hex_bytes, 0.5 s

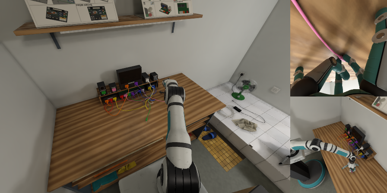R 279 825 823, 34 94 6, 92 -35 16, 31, tips 0 28 100, 111 -36 129, 13 17 147, -13 18 147, -112 -36 129. Base. Camera 835, 0 68 73, 100 0 0

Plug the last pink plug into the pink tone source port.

7FE8027FD800800800E9A8008008008008008007D17D08118237D681680F7FE80B800800800
